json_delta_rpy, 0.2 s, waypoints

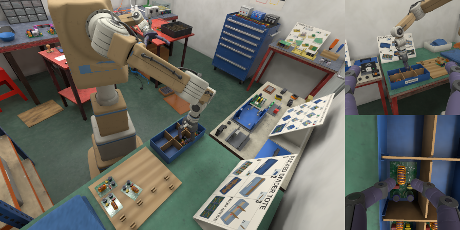R 324 -384 65, -18 -5 -98, -31 95 1, 22, tips 0 -19 146, 0 20 147. L 348 106 386, 0 -100 -7, -100 0 -1, 126, tips 0 75 146, 0 -74 147. Base. Camera -58 -823 812, 38 59 -71, 89 -43 12

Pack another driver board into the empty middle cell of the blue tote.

{"right": {"position": {"x": 0.0, "y": 0.4, "z": 8.5}, "thumb": {"thumb_x": 0.0, "thumb_y": -1.2, "thumb_z": 0.0}, "index": {"index_x": 0.0, "index_y": -1.0, "index_z": -0.2}}, "left": {"position": {"x": 0.2, "y": -0.1, "z": 0.0}, "rotation": {"roll": 0.0, "pitch": -0.1, "yaw": 0.0}}, "base": {"forward": 0.0, "left": -0.1, "turn_left": 0.0}}
